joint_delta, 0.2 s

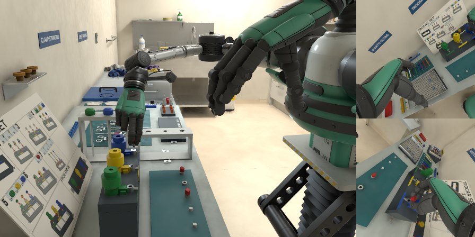R joints 93 48 -96 91 117 -56 -58, 510 -114 165, 13 0 -99, 1 100 0, 10, tips 15 33 124, 24 59 125, 7 58 126, -10 42 56, -22 42 51. L joints 89 90 -44 138 95 -94 48, 324 276 377, 0 0 -100, -100 0 0, 96, tips 15 12 123, 21 -106 124, 4 -106 125, -13 -107 122, -28 -104 102. Torso joints 344. Base. Camera 476 653 483, -11 -94 -32, -99 11 2

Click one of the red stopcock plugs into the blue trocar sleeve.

R509499483500507512500490t500511497i499496498m500494498r500500500l500500500 L499503499501500503499500 T501 B500500500
